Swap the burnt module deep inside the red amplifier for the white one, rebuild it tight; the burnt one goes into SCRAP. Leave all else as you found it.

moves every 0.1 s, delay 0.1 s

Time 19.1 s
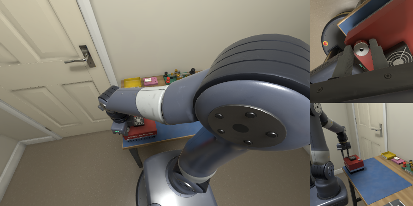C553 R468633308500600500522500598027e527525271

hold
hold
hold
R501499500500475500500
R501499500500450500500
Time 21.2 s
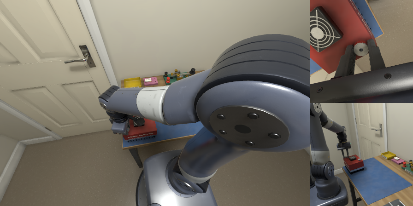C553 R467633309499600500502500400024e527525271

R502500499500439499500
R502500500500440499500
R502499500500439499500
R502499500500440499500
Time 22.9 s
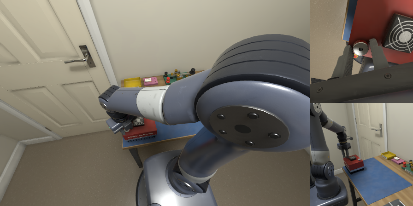C553 R468633308500600500580500560031e527525271

R501499500501559500500
R501499500501561500500
R501500500500560501500
R501500500500560501500
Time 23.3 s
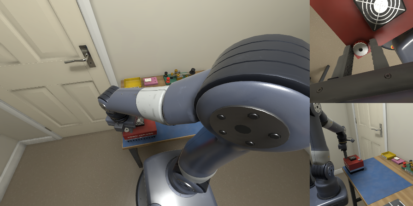C553 R468633308500600500597500476031e527525271

R501500500500560500500
R500499500500560500500
R500499500500560501500
R501500500500560501500
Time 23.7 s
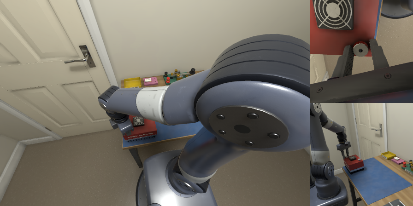C553 R468633308500600500541500409031e527525271

R501500500500560500500
R501500500500560500500
R501500500500560501500
R501499500500560501500
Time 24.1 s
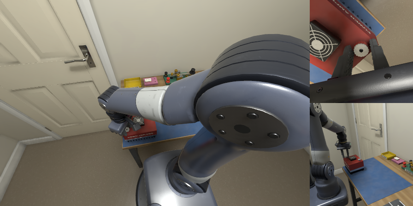C553 R468633308500600500454500411031e527525271

R501499500500560500500
R500500500500559500500
R500500500500560501500
R501499500500560501500
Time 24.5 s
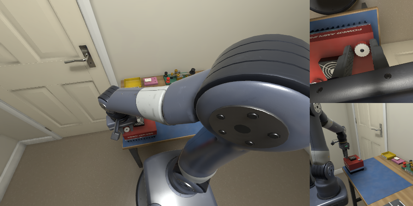C553 R468633308500600500402500480031e527525271

R501499500500560501500
R501500500500560500500
R501500500500560500500
R501500500500560500500
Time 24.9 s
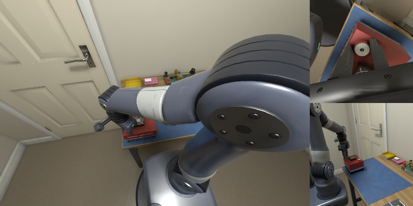C553 R468633308500600500423500564031e527525271

R501500500500560501500
R500500500501560501500
R500499500500556500488
R501499500500535500500
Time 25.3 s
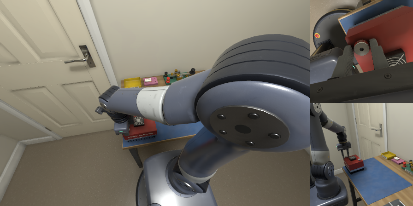C553 R468633308500600500502500600031e527525271

R501500501500513500500
hold
hold
R501500500500500500494
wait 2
R501500500500475500500
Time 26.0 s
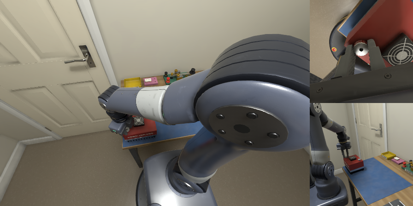C553 R468633309500600500533500594024e527525271

R501500500500450500500
R501500500500441500500
R501500500500440500500
R501500500500440499500
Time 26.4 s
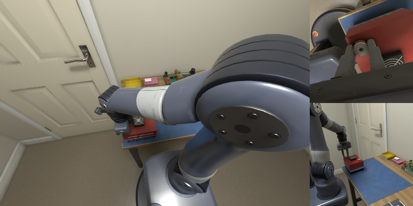C553 R468633309500600500476500597024e527525271

R501500500500440499500
R501500499500439499500
R501500499500440499500
R501500499499440499500
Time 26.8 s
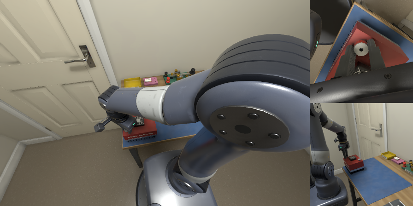C553 R467633309500600501409500541024e527525271

R501500499499440499500
R501500499499440499500
R501500499500440499500
R501500499500440499500
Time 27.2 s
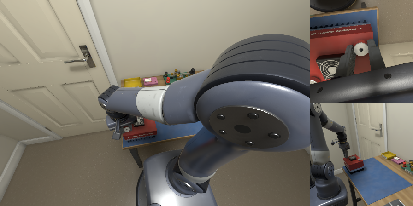C553 R467633309500600500411500454024e527525271

R502500499500440499500
R502500499500441499500
R502500499500440499500
R502500499500440499500
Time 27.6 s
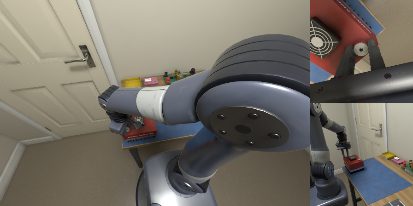C553 R467633309500600500480500402024e527525271

R502500499500440499500
R502500499500440499500
R502500499500440499500
R502500499500440499500
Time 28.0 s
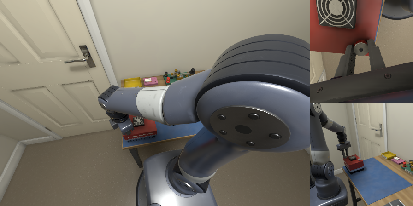C553 R467632308500600500564500423024e527525271

R502500499500439499500
R502500500500440499500
R502500500499440499500
R502500500500440499500
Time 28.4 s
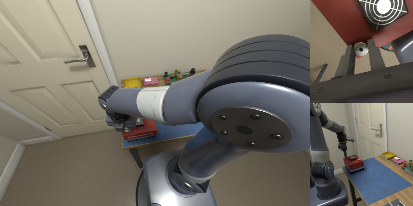C553 R467632308499600501600501503024e527525271

R502500500500443499510
R502500500500464499507
hold
hold
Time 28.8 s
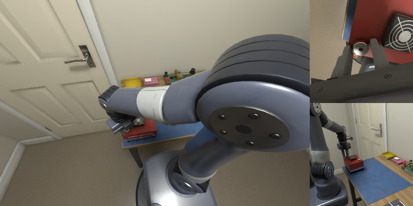C553 R468633308500600500571500570033e527525271

hold
hold
R501499500500523501500
R500500500500546501500
R500500500500555500500
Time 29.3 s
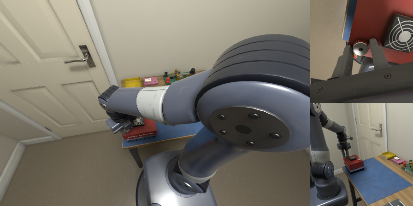C553 R468632308500600500579500561031e527525271

R500500500500556500500
R501499500500556500500
R501499500500557501500
R501500500500556501500
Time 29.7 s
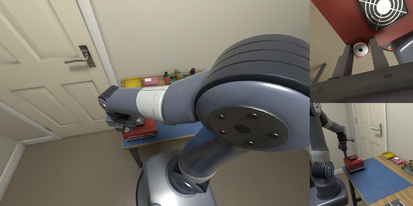C553 R468633308500600500598500482031e527525271

R501500500500556500500
R500500500500556500500
R500499500500556500500
R501500500500556500500
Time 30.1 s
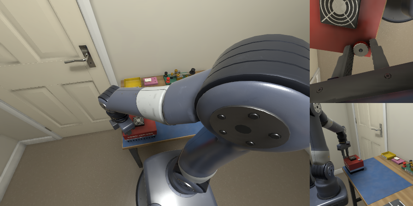C553 R468633308500600500553500415031e527525271

R501500500500556501500
R501500500500556501500
R501499500500556500500
R501499500500556500500
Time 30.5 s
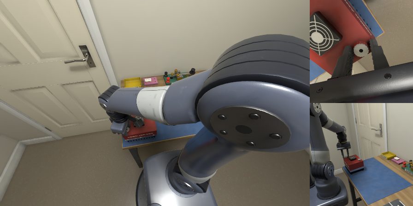C553 R468633308500600500472500404031e527525271

R501500500500556500500
R501500500500556501500
R500500500500552501488
R501499500500533500500
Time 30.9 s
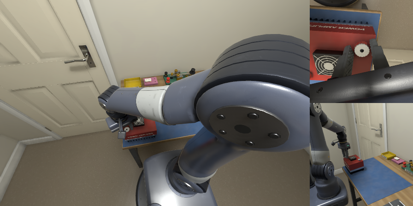C553 R468633308500600500410500456031e527525271

R501499500500512500500
hold
hold
R501500500500500500494
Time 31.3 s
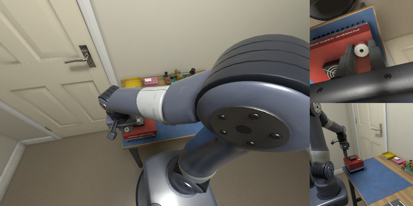C553 R468633308500600500401500485025e527525271

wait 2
R501499500500476500500
R502499500500453500500
R502499500500445500500
R501499500500444499500
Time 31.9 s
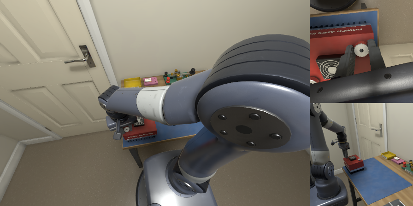C553 R468632308499600500412499453025e527525271

R501499500500444499500
R501499500500444500500
R501499500500444500500
R501499500500444499500
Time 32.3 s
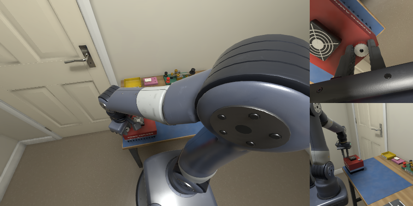C553 R468632308500600500477500403025e527525271

R501499499500443499500
R501499499500445500500
R501499499500445500500
R501499499500443500500
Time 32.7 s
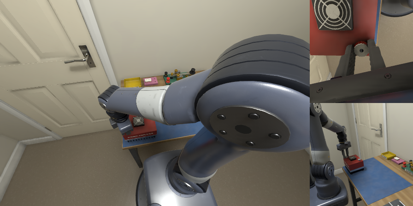C553 R468632309500600500556500417025e527525271

R501499499500444500500
R501498499500444499500
R501498499500443499500
R501499499499444500500
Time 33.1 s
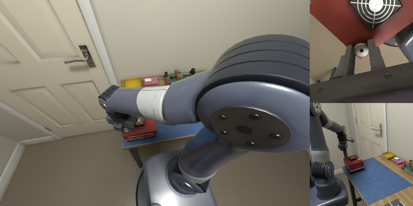C553 R468632309500600500597500476025e527525271

R501500499499444500500
R502499499500448499500
R502499499500467499500
hold
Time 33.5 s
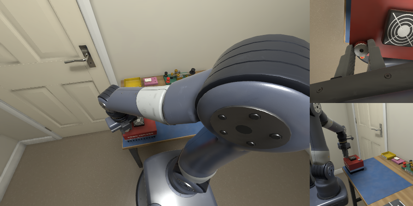C553 R467632309500600500577500563025e527525271

hold
hold
R502489500500504500500
R503480500500510500500
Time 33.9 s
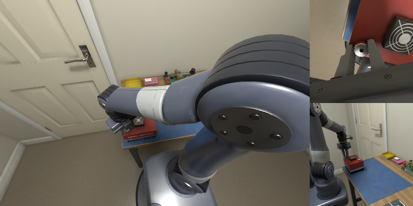C553 R467632309500600500570500571025e528525271

R504481505500528500500
R506487511500546500500
R509492518500554501500
R513495524500555501500
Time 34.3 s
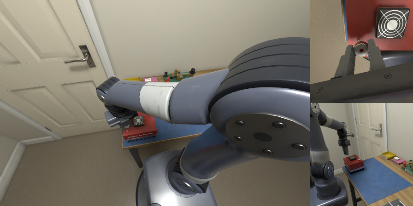C553 R468625310500600500588500547025e531525269

R516498530500555500500
R518501535500555499500
R521504539500555500500
R523507542501555500500
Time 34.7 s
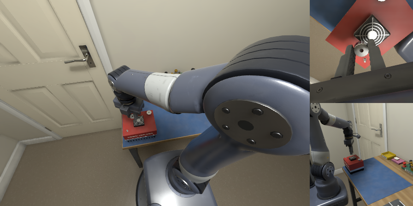C553 R475624324500600499591500458025e529525272

R523509544501555500500
R523512546501556500500
R523514546501555500500
R523516545500555500500
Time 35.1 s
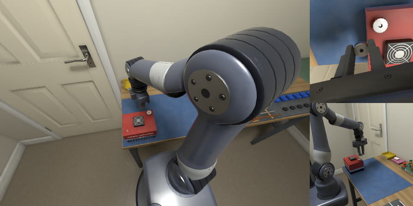C553 R485628343499600500530500405025e525526281

R522518543500555500500
R521520540501555499500
R519522535501555499500
R516524530501555500500
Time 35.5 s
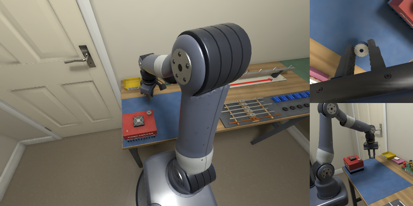C553 R494636361500600500450500413025e522530296

R513526524501552500500
R509527519501546500500
R505526510500527500500
R502525503500510500500
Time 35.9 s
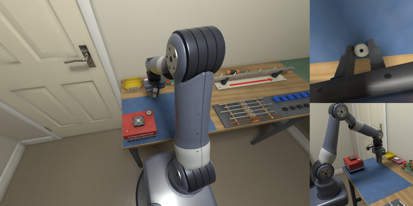C553 R499647372500600500404500472025e520536308

R501518500
R500510499
R501504499
hold
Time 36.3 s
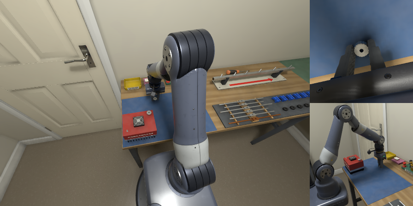C553 R500656373500600500402500481025e519539314

hold
hold
hold
R500499499
hold
R500499499
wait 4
R501501499
R501503499
R501499499
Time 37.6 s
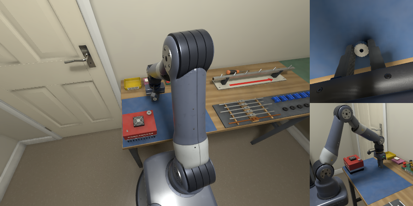C553 R500656373500600500402500481025e519539314

hold
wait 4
R500500500500500500511
hold
hold
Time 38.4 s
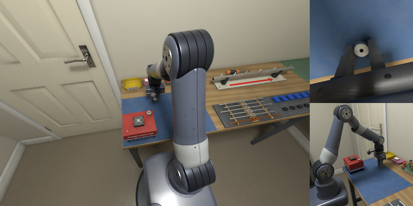C553 R500656373500600500402500481028e519539314

R501499499
hold
hold
R500498499
R500489499501502501500
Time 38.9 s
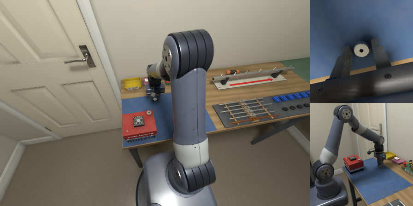C553 R500656373500600500402500481036e519539314

R501479498501508501503
R500477494500526500500
R498478488500543500500
R496476479500552500500
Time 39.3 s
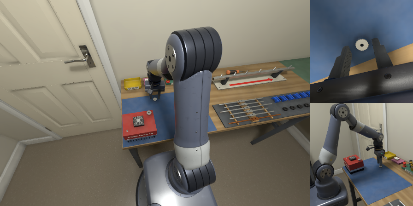C553 R500649372500600500400500498039e520537309

R496473471500555500500
R494472465500555500500
R493472462500554501500
R493473459500554501500
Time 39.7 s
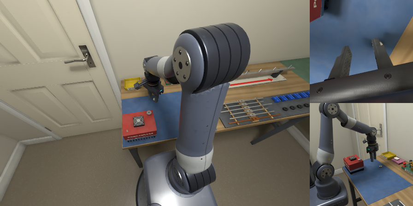C553 R497637359500600500437500577039e523530295

R493475458500555500500
R493479461500555500500
R494485464500555501500
R495492470500553501500
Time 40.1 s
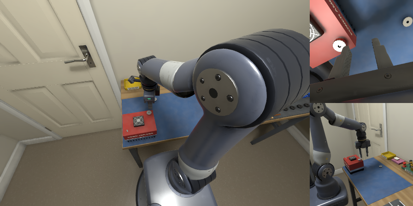C553 R494627341500600501513499599039e528526278

R496498478500548500500
R498504487499535500500
R499509493499520501500
R500507497500509501500
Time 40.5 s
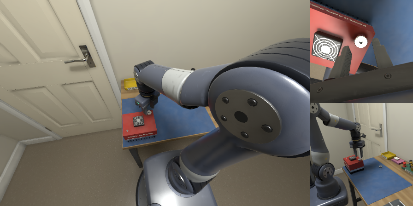C553 R492627333500600500567500574039e532525270

hold
hold
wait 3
R500500501
hold
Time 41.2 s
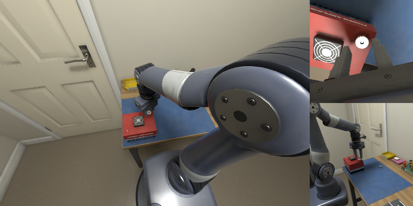C553 R492628332499600500571500571039e532525271

hold
hold
R501505501
R501511502
R501513501
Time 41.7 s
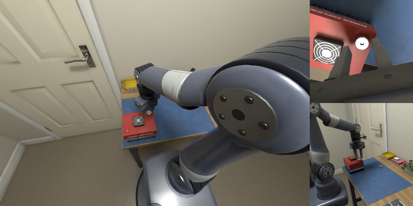C553 R492629333499600500571500571039e531525271

R501510500
R501506500
hold
hold
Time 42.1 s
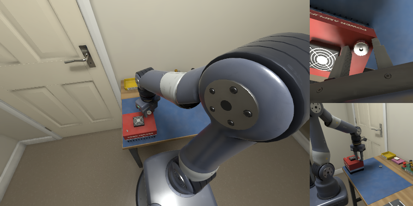C553 R492633333499600500571500571039e529525274

R501500500500501499480
hold
R500500500500500500500
hold
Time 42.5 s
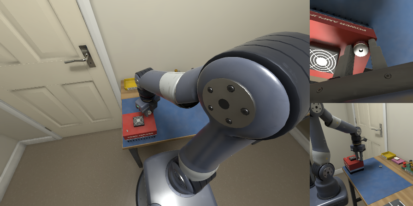C553 R492634333500600500571500570028e529525274

hold
hold
R501500500500475500500
R501500500500450500500
R501500500499440500500
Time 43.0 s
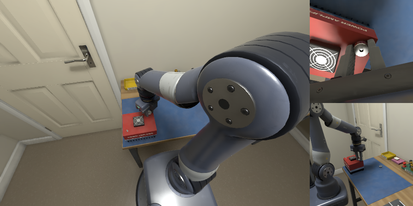C553 R492634333500600500561500579025e529525274

R501500500499440500500
R501500500500440500500
R501500500500440500500
R501500500500440500500
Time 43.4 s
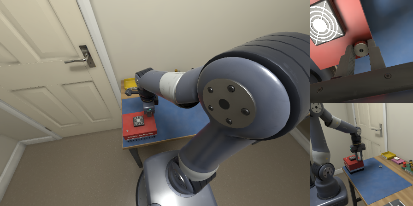C553 R492634333500600500476500597025e529525274

R501499500500440500500
R501499500500439499500
R501499500500440499500
R501500500499440499500
